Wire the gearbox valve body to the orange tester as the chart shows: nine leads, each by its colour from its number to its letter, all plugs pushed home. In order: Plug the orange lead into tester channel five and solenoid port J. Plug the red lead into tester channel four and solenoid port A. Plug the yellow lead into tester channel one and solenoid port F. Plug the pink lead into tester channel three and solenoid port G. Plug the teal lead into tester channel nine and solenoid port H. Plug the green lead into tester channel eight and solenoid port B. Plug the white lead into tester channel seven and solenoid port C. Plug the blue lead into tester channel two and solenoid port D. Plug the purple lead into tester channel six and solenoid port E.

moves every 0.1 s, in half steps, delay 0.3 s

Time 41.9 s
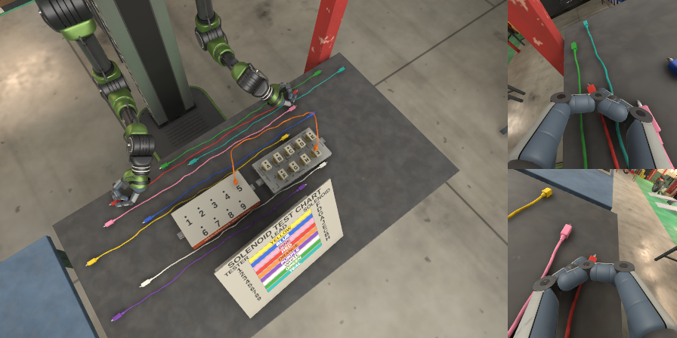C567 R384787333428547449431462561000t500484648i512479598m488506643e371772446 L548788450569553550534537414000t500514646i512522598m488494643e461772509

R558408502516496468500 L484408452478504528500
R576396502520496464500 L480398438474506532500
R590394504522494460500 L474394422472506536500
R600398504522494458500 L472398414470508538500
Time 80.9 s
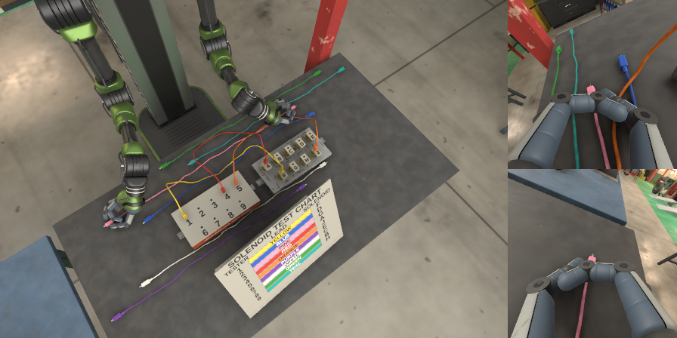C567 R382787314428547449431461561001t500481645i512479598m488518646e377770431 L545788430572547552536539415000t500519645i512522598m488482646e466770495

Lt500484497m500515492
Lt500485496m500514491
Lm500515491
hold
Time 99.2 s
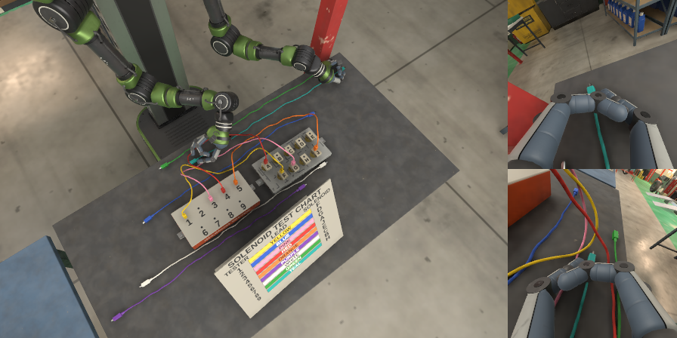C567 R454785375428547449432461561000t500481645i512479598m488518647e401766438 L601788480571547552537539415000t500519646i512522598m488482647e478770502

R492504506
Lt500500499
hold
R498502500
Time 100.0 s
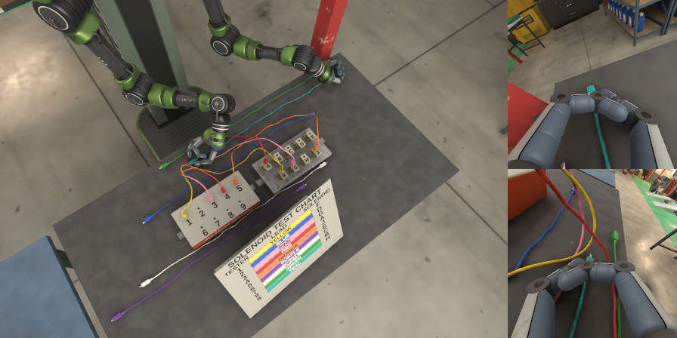C567 R451787374428547449432461562000t500481645i512479598m488518647e398767438 L601788480571547552536539415000t500518645i512522598m488482647e478770502

hold
Lt500504501
hold
Lt500500499m500515495
Lt500499500m500516494
Lt500487498m500516493
Lt500481493m500515492
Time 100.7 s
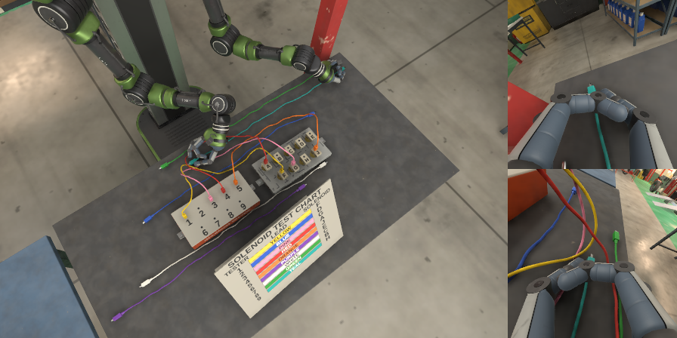C567 R451787374428547449432461562000t500481645i512479598m488518647e398767438 L601788480571547552537539415000t500519646i512522598m488482647e478770502

Lt500481492m500515492
Lm500515492
Lt500486494m500517491
hold
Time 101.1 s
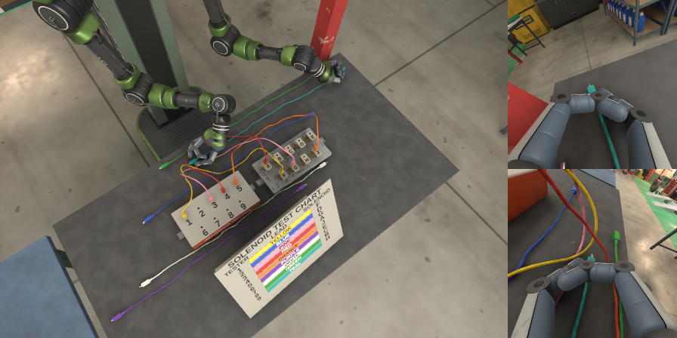C567 R452787373428547449432461562000t500481645i512479598m488518647e398767438 L601788480571547552536539415000t500513645i512522598m488493643e478770502

Lt500487494
hold
hold
R498502502
R498506502498502498500
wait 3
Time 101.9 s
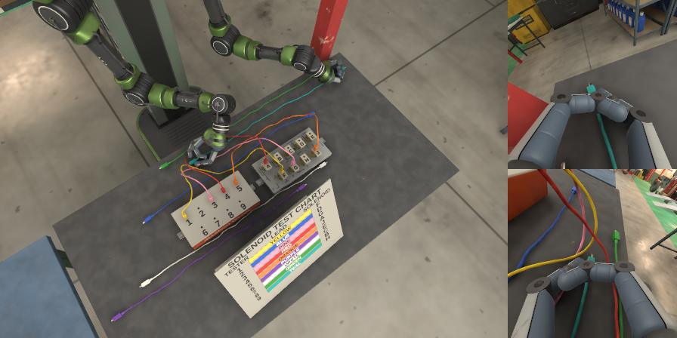C567 R452787374428547449432461562000t500481645i512479598m488518647e398767438 L601788480571547552536539415000t500512645i512522598m488492643e478770502

Rt500500501
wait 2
Rm500484494
Rt500499500
Rt500511499m500484493
Rt500518495m500485492
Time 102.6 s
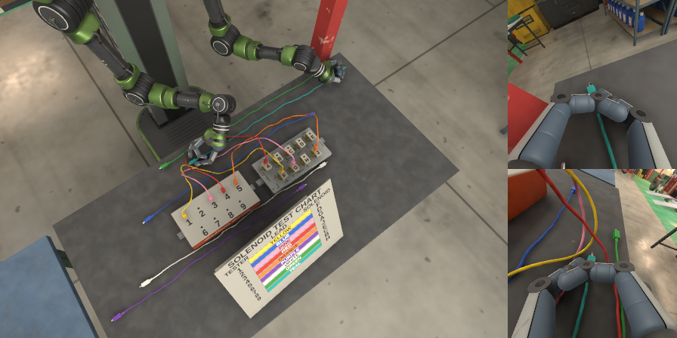C567 R452788374428547449432462563000t500482646i512479598m488518647e398767438 L601788480571547552536539415000t500512645i512522598m488492643e478770502

Rm500486492
Rm500485491
Rt500513495m500484491
hold
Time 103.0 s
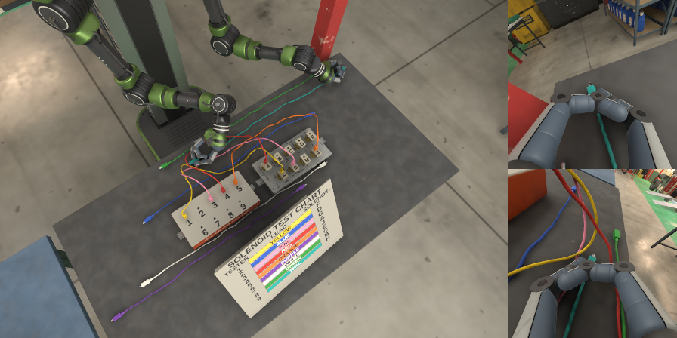C567 R452788374428547449432462563000t500485646i512479598m488506642e398767438 L601788480571547552536539415000t500512645i512522598m488492643e478770502

hold
R504494504502500498500 L496488496498500502500
R510488508506498494500 L494474488496500504500
R526472514510498486500 L490450472490500510500
R538458518516496480500 L482428456484498516500
R550440516520496474500 L474408438478498524500
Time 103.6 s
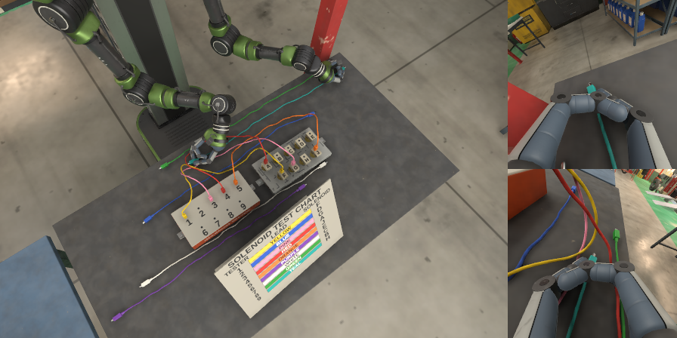C567 R452788374427547450432462562000t500486646i512479598m488507642e398767438 L601788480571547552536539415000t500512645i512522598m488492643e478770502

R556428510524496470500 L464398422474498528500
R556418496526496468500 L458396408472500530500
R554414482526494466500 L454402398472500532500
R550414468526494466500 L450408392472500532500
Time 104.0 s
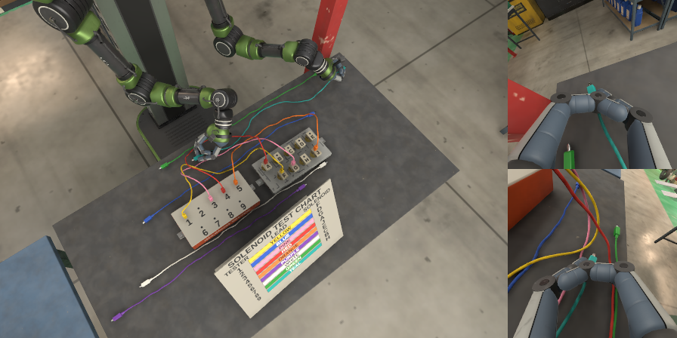C567 R457783376433557452427464558000t500486646i512479598m488507642e401766437 L599779474567556549534535413000t500512645i512522598m488492643e482768499

R546414456526494466500 L450414388472500532500
R542416446526494466500 L448420386470500532500
R540418440526494464500 L448424384470502532500
R538422434526494464500 L446430382472502532500
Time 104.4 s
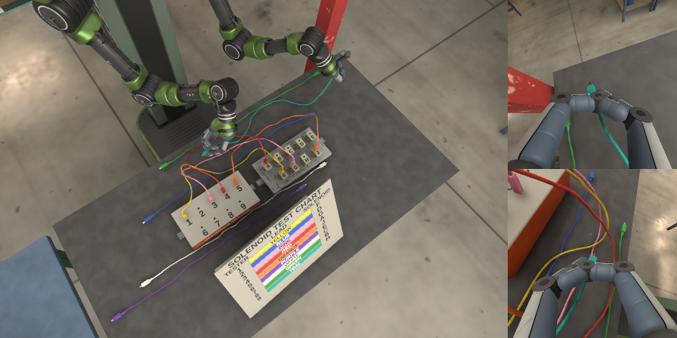C567 R467770375446574460420469552000t500486646i512479598m488507642e410762432 L592764458556573539529526408000t500512645i512522598m488492643e493764491

R536426430524494464500 L446432380472502532500
R536430426524494466500 L446436380472502532500
R534434422524494466500 L444438378472502534500
R534440418524494466500 L444444378472502534500
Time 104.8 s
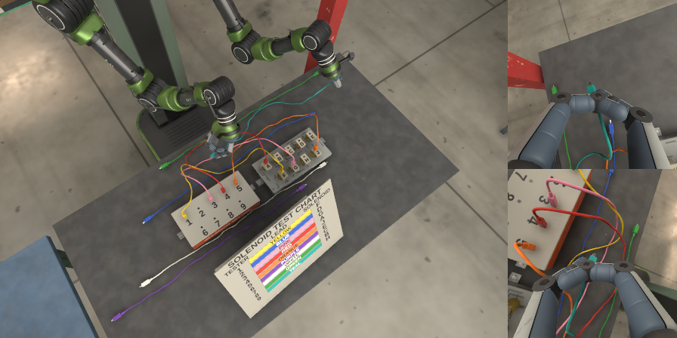C567 R474758366462588470413478545000t500486646i512479598m488507642e417756422 L584752439543587526525516404000t500512645i512522598m488492643e502756481

R534446416524494464500 L444448376472502534500
R534456414526492464500 L442456374470502534500
R534468414526492464500 L442462374470502534500
R532486414526492462500 L442476372470502534500
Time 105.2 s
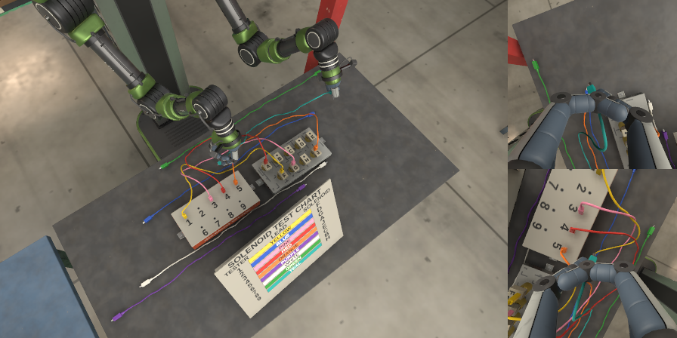C567 R481748354480596482409488540000t500486646i512479598m488507642e422747410 L576743420527596512522506403000t500512645i512522598m488492643e508748470

R530506416526494460500 L442492372470502536500
R526532422528494460500 L446522376468500538500
R522558432530494458500 L450550386468500538500
R516584446530494460500 L460584408468500538500
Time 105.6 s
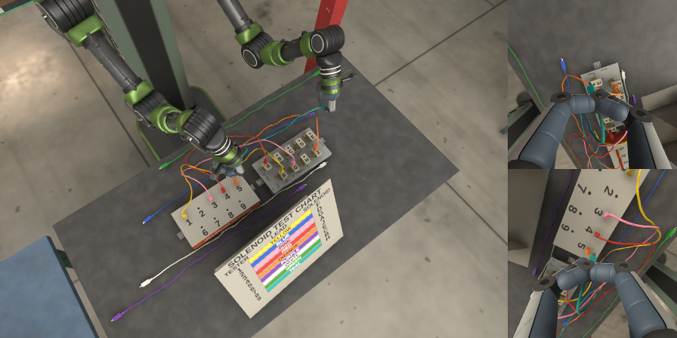C567 R488742341499600495406500535000t500486646i512479598m488507642e422739397 L567737399509600496521495402000t500512645i512522598m488492643e511740462

R510600460528494460500 L470608432470500538500
R504602478526496464500 L480620460474498536500
R498596490522496468500 L490616480476498530500
R496574500518498476500 L496594492482498522500
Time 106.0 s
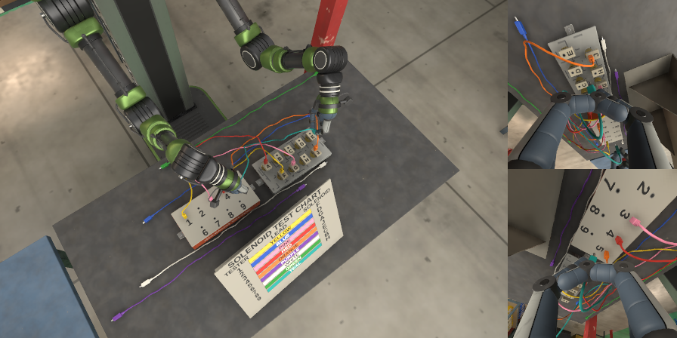C567 R492749330519597512407515533000t500486646i512479598m488507642e416737389 L559743380488597480523483404000t500512645i512522598m488492643e510739460

R494554502512498484500 L498566500486498514500
R496530504506500490500 L500538502492498508500
R496514502 L498518502
hold
